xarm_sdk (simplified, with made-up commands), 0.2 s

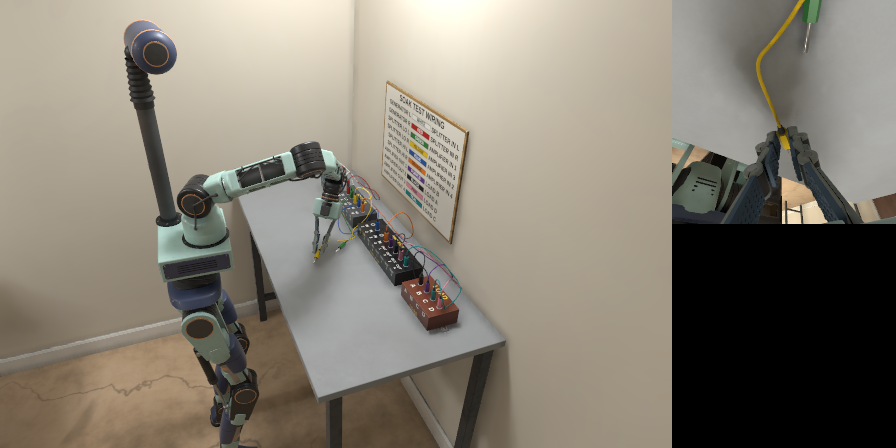R 418 42 67, -34 -36 -87, 84 -53 -11, 14. Base. Camera 41 -1360 1098, 25 80 -54, 95 -30 0
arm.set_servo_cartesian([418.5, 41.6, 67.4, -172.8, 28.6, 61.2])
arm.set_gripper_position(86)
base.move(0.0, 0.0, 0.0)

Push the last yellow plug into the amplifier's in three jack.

arm.set_servo_cartesian([427.4, 37.6, 81.3, -165.2, 20.4, 62.6])
arm.set_gripper_position(0)
base.move(0.1, 0.2, 0.0)
